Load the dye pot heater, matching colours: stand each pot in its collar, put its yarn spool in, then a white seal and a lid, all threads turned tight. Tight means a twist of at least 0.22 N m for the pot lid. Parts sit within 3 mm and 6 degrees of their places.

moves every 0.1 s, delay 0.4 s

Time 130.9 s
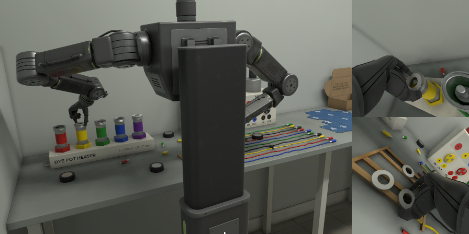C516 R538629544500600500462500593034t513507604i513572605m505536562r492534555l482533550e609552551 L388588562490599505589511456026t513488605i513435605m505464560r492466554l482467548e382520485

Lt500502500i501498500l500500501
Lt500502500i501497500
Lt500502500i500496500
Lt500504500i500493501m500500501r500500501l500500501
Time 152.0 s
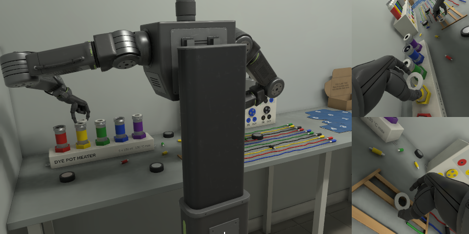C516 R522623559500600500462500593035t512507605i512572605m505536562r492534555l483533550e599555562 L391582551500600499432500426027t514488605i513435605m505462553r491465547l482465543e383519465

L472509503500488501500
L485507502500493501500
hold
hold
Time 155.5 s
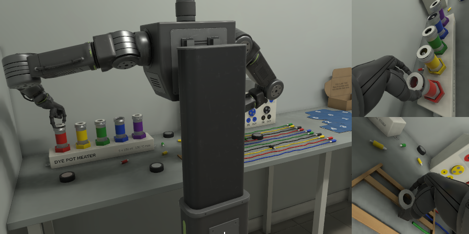C516 R522628560500600499463501593035t512507605i512572605m505536562r492534555l483533550e598557561 L367587554499600500461500408028t513488604i513434605m505462553r491464547l482465543e382520468

Lt500502500m500500505l501502503
Lm500500505r500502506l500502504
Lm500500505r500500504l500501502
Lm500501504r500500502l500500501
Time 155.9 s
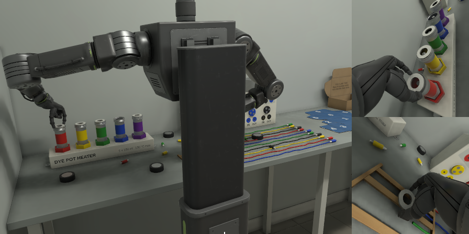C516 R522628560500600499463501593035t512507605i512572605m505536562r492534555l483533550e598557561 L367587554499600500461500408031t513491605i513432605m505462553r491464547l482465543e382520468

Lm500501504r500500502l500500501
hold
Ll500500501
Lr500500502l501500501
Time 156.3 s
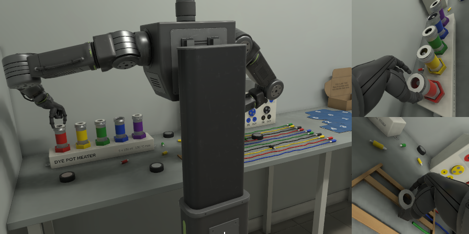C516 R522628560500600499463501593035t512507605i512572605m505536562r492534555l483533550e598557561 L367587554499600500461500408035t513493605i513428605m505463558r492466552l482467547e382520468

Ll501500501
Lt500497500i500502500l501500502
L502497499t500492500i500508500
L502494499t500488500i500512500
Lt500489500i500512500
L501496499t500497500i500503500
Lt500492498i500508498m500500498r500500498l500500499
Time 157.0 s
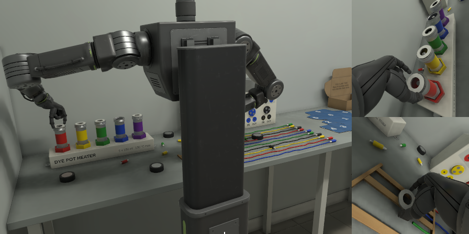C516 R522628560500600499463501593035t512507605i512572605m505536562r492534555l483533550e598557561 L367587554499600500461500408034t513493605i513428605m505464562r492466555l482467549e382520468

Lt500498500i500502500m499500500r500501500l500500501
L501499499500500499500i500504500l500500501
Lt501496499i501506499m500500499r500500499l500500499
Lt500500501i500499500m500500501r500500501l500501500
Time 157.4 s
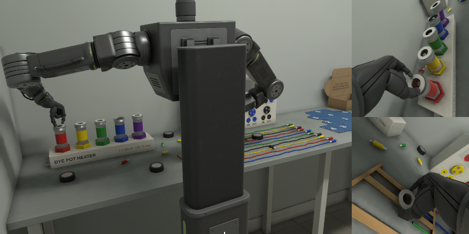C516 R522628559500600499463501593035t512507605i512572605m505536562r492534555l483533550e598557561 L367585554499600500461500408017t513482605i513441606m505464562r492466555l482467550e382520468

Ll500501500
L501502499t500502501i499496501r500500501l500500501
L501504499500499500500t500501500
L502504499500494500500
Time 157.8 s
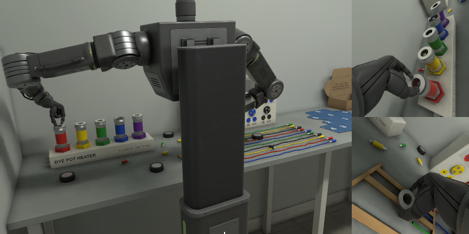C516 R522628560500600499463501593035t512507605i512572605m505536562r492534555l483533550e598557561 L367585554500600500461500408012t513479604i513445605m505464562r492467555l482467550e382520468

L502503499500488500500
L502503498500484500500
L501503498500483500500
L501503498500482500500i499498500
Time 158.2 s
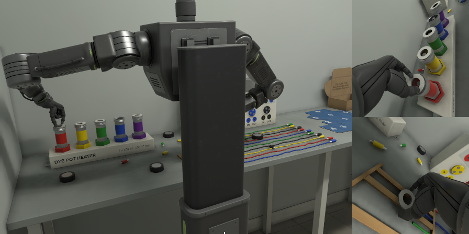C516 R522628560500600499463501593035t512507605i512572605m505536562r492534555l483533550e598557561 L367586554500600500461500408013t513479605i513443605m505464563r492467556l482467550e382520468

L501503498500482500500
L501503498500482500500
L500502498500483500500i499497501
L500502499500488500500
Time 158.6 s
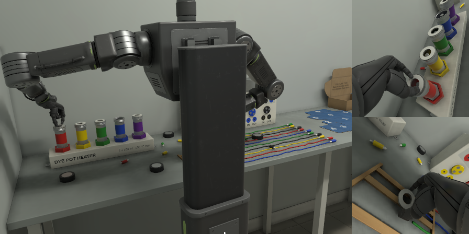C516 R522628559500600499463501593035t512507605i512572605m505536562r492534555l483533550e598557561 L368586554501600500476500403013t513479605i513444605m505464563r492466556l482467550e382519466

L499502499499493501500
L499498499
L499495499
L499494499i499497500
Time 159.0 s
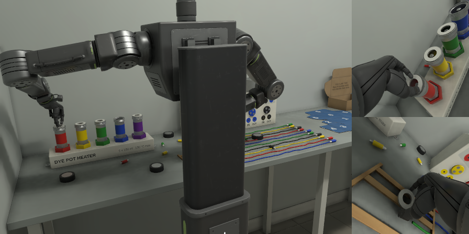C516 R522629560500600499463501593035t512507605i512572605m505536562r492534555l483533550e598557561 L368586554501600501494501400013t513479605i513444605m505464563r492466556l482467550e383518463

L500495499500500500500i500499500
Li500501500
hold
hold
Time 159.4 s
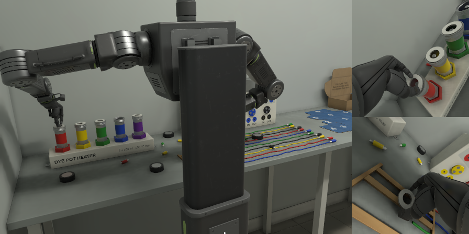C516 R522629560500600499463501593035t512507605i512572605m505536562r492534555l483533550e598557561 L368586554500600500502500400014t513479605i512442606m505464563r492466556l482467550e383517462

hold
Lt500505500i500496500
Lt500510500i500490500
Lt500513500i500487500
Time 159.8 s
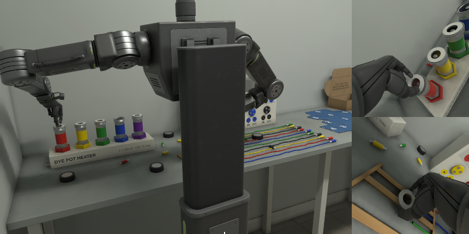C516 R522628559500600499463501593035t512507605i512572605m505536562r492534555l483533550e598557561 L368585554500600500502500400014t513479605i512441606m505464563r492466556l482467550e383517462

hold
hold
hold
hold
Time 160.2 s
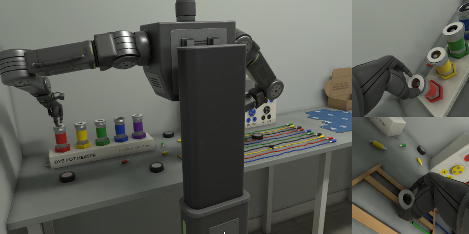C516 R522628560500600499463501593035t512507605i512572605m505536562r492534555l483533550e598557561 L368585554500600500502500400023t513485605i513435606m505464563r492466556l482467550e383517462

hold
L501497500t500504500i500496500
L501496500500499500500t500505500
L501497499501492500500
L501498499501485500500
L501499499502479500500
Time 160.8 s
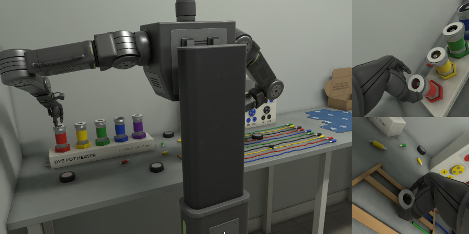C516 R522628560500600499463501593035t512507605i512572605m505536562r492534555l483533550e598557561 L368585554500600500502500400034t513493605i512428606m505464563r492466556l482467550e383517462

L502499499502477501500
L502499499503477501500
L501499499503477501500
L501499499503477501500
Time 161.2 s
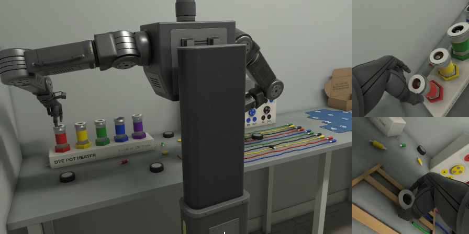C516 R522628560500600499463501593035t512507605i512572605m505536562r492534555l483533550e598557561 L368584554500600500512500401041t513497605i512424606m505464563r492466556l482467550e383517461

L501499500502476501500
L501499500502476501500
L501499500502476501500
L501499500502477502500
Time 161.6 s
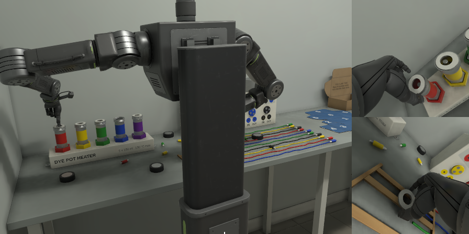C516 R522628559500600499463501593035t512507605i512572605m505536562r492534555l483533550e598557561 L368584554499600503535503406041t513498605i512424606m505464563r492466556l482467550e383516460

L501499500502477502500
L501499499502476502500e499505513
L501499499502476502500
L502499499501476502500
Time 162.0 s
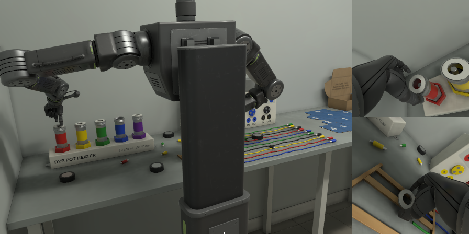C516 R522628560500600499463501593035t512507605i512572605m505536562r492534555l483533550e598557561 L368584554496600505562506422041t513498605i512424606m505464563r492466556l482467550e383518461

L502500500501478502500
L502502500501485501500
L501505500500492501500
L500507499
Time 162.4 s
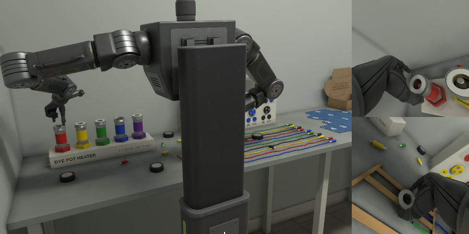C516 R522628560500600499463501593035t512507605i512572605m505536562r492534555l483533550e598557561 L367584554493600505581509442041t513498605i512424606m505464563r492466556l482467550e383519464

L501509499
L501509499
L501508499
L501505499
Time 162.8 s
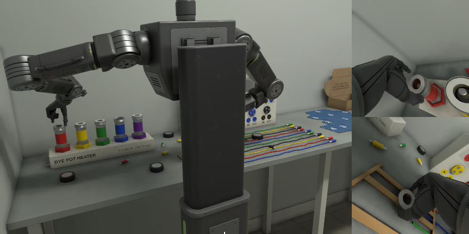C516 R522629560500600499463501593035t512507605i512572605m505536562r492534555l483533550e598557561 L368585554491599505589510456041t513498605i512424606m505464563r492466556l482467550e383522469

hold
hold
hold
L501500499501500500500t500498500
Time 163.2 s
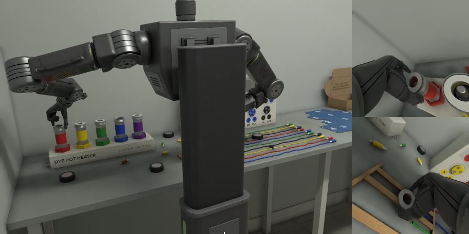C516 R522628560500600499463501593035t512507605i512572605m505536562r492534555l483533550e598557561 L367588554491599504590510457041t513498605i512424606m505464563r492466556l482467550e383523470

Lt500493500i500506500
L500500498t500489500i500509500
Lt500490500i500509500
Lt500501500i500501500
L501499499t501495500i501505500m500500499r500500499l501500499
Lt501486499i502513499m500500497r500500497l501500498
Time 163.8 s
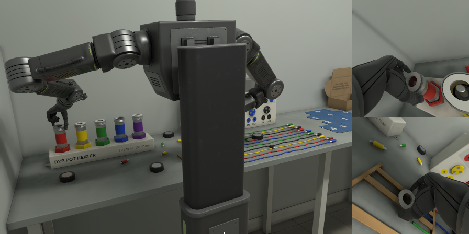C516 R522628560500600499463501593035t512507605i512572605m505536562r492534555l483533550e598557561 L368589554491599505590511457039t513496605i512425606m505464563r492466556l482467550e383524470

Lt501480497i502519497
Lm500500497l501500498
Lt501477496i501522496m501500497r500500498l500500498
Lt500489499i500510499m500500499r500500499l500500499
Lt500501500i500499500m500500501r500500501l500500501
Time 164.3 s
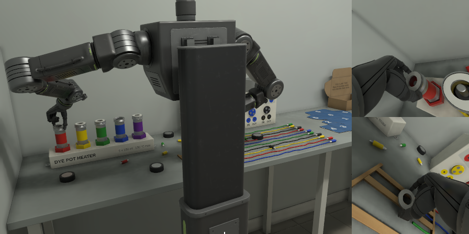C516 R522628560500600499463501593035t512507605i512572605m505536562r492534555l483533550e598557561 L367589554491599505589511457030t513490605i513431606m505464561r492466554l482467549e383523469

Lt500503500i501498500
Lt500503500i501497500m500500502
Lt501503500i501497500
Li500497500
Lt500502500
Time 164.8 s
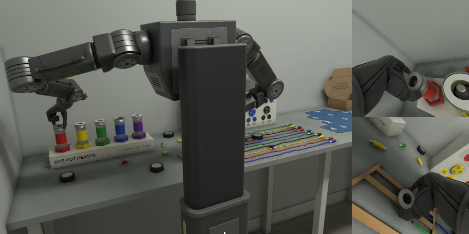C516 R522628560500600499463501593035t512507605i512572605m505536562r492534555l483533550e598557561 L368588554490599505589511457028t512489605i513432605m505464558r492467552l482467547e383523469

Ll500500501
L501497500500500499500m500500501r500500501
L501495500499500497500m500500502l500500501
L500492500498500496500i499500500r500500501l500500501
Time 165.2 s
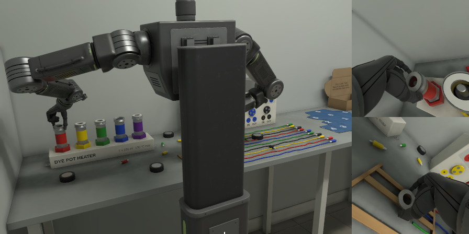C516 R522628560500600499463501593035t512507605i512572605m505536562r492534555l483533550e598557561 L367589554491599505589511457035t513494605i513428605m505464560r492467554l482467548e383523469

L500490500497500495500r500500501
L500490500497500495500
L500490500497500495500
L500492500497500496500
L501494500
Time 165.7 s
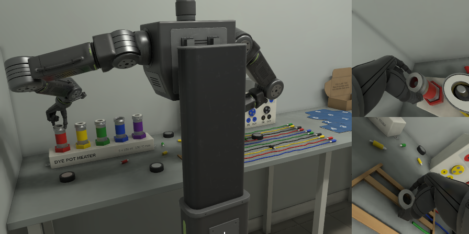C516 R522628560500600499463501593035t512507605i512572605m505536562r492534555l483533550e598557561 L367587554494600504590507457036t512494605i513427605m505464562r492467555l482467550e383523469

hold
hold
L501499499
hold
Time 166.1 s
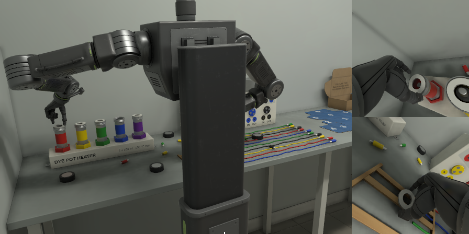C516 R522628560500600499463501593035t512507605i512572605m505536562r492534555l483533550e598557561 L367585554499600500590501456036t512494605i512427605m505464562r492467555l482467550e382522469

hold
hold
hold
L500500499
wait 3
Lt500499500i500503500
L501499499t500493500i500508500
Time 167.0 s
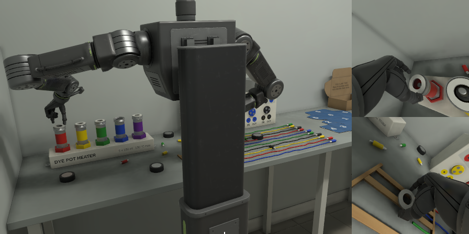C516 R522628560500600499463501593035t512507605i512572605m505536562r492534555l483533550e598557561 L367584554500600500590500456036t512494605i512427605m505464562r492467555l482467550e382521470

Lt500490500i500512500
Lt500490500i500512500
Lt500490500i500505500
Lt500501500i500502500
Lt501495499i501508499m500500499l500500499
Lt500498500i500503500m500499500l501500500
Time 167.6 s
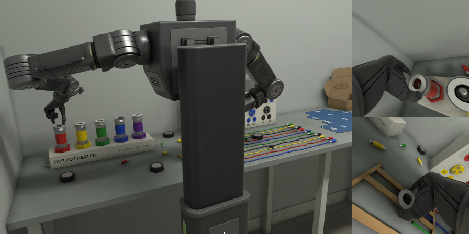C516 R522628560500600499463501593035t512507605i512572605m505536562r492534555l483533550e598557561 L367584554500600500590500456030t512491605i512432605m505464562r492467555l482467550e382521470

Lt500494499i500505499
Lt500486497i501511497m500500498r500499498l500500499
Lt500499500i500498500m500500501r500499500l500500501
L501501499m500500501r500500501
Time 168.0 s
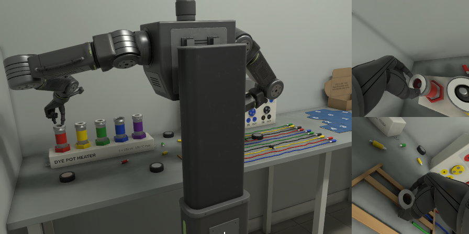C516 R522628560500600499463501593035t512507605i512572605m505536562r492534555l483533550e598557561 L367584554500600500590500456018t513483605i513441605m505464562r492467555l482467550e382521470

L501503499l500500501
hold
hold
hold
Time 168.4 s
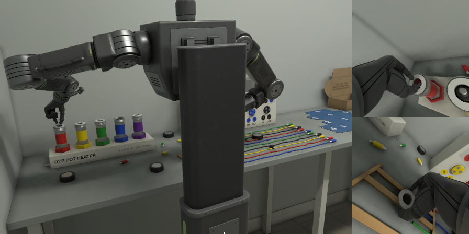C516 R522628560500600499463501593035t512507605i512572605m505536562r492534555l483533550e598557561 L367584554500600500590500456004t513473603i514450604m505463561r492466554l482467549e382521470

hold
L500499500
L500500500501500500500
L500502500
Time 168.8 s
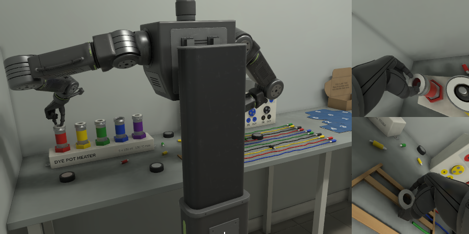C516 R522628560500600499463501593035t512507605i512572605m505536562r492534555l483533550e598557561 L367585554500600500590500456013t513479604i513442605m505463562r492466556l482467550e382522470

L501504499500501500500
L501504499500506500500
L501503499500511500500
L501502499500516500500i499500500
L501501499500517500500
L501501498500518500500
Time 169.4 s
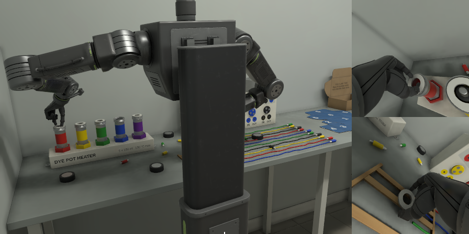C516 R522628560500600499463501593035t512507605i512572605m505536562r492534555l483533550e598557561 L367586554500600500590500456014t513479604i513442605m505463562r492466556l482467550e383522470

L501501498500518500500t499501500
L502501499500518500500
L501501499500517500500t498501500
L501501499500513500500
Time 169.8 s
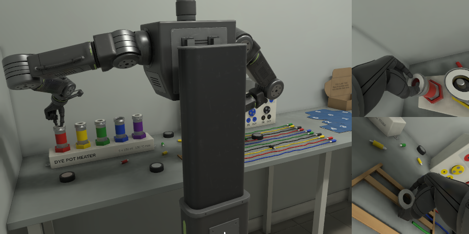C516 R522628559500600499463501593035t512507605i512572605m505536562r492534555l483533550e598557561 L367587554500600500581500441013t514478604i512442605m505463562r492466556l482467550e383521467

L500500499t498501500
L500496499i500500501
L500493499
L501492499t500501500
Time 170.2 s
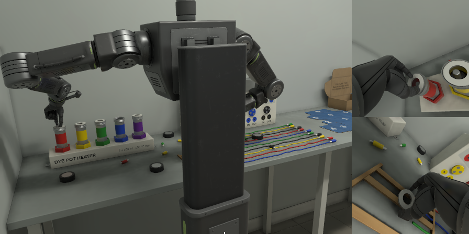C516 R522628559500600499463501593035t512507605i512572605m505536562r492534555l483533550e598557561 L367587554500600500568500426013t513479604i512442605m505463562r492466556l482467550e383519465

Lt501500500
Li500501499
hold
hold
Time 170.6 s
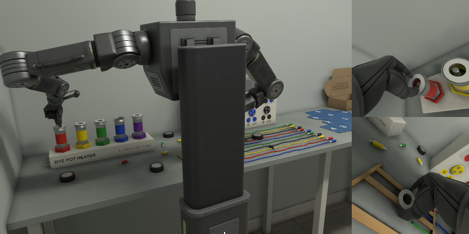C516 R522628560500600499463501593035t512507605i512572605m505536562r492534555l483533550e598557561 L367585554500600500564500423014t512479604i512442606m505463562r492466556l482467550e383519464

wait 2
Rt500502500i500498500 Lt500503500i500496500
Rt500508500i500492500 Lt500508500i500491500
Rt500501500i500498500 Lt500514500i500486500
Rt501506500i501494500r500500499l500500499 Lt500517500i500483500
Rt501510499i501491499m500500497r500500497l500500498 Lt500514500i500487500
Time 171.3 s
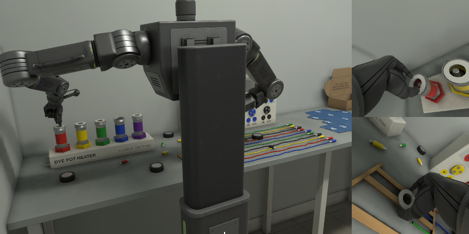C516 R522628560500600499463501593035t512507605i512572605m505536562r492534555l483533550e598557561 L367585554500600500564500423014t512480604i512443605m505463562r492466556l482467550e383518463

Rt501513498i501488498
Rl500500498 Li500497500
Rt500513498i501487498m500500497r499500498l500500498
R501498499r499500498 L501499498
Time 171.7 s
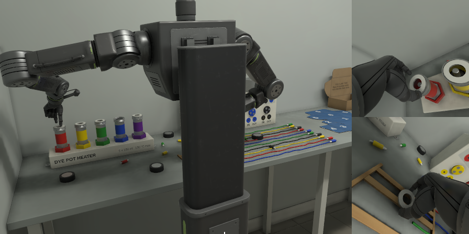C516 R522628560500600499463501593029t512510605i512568605m505536562r492534555l483533550e598557561 L367585554500600500564500423033t512492605i512429605m505463563r492466556l482467550e383518463

R500492500m500500497r500500498l501500498 L504496492500499500500
R499483502501499500500e501495507 L508494482500497500500
R493475508501497500500m500500497r500500498l500500498 L514493467500495500500
R487470515500495500500 L519496454500494500500
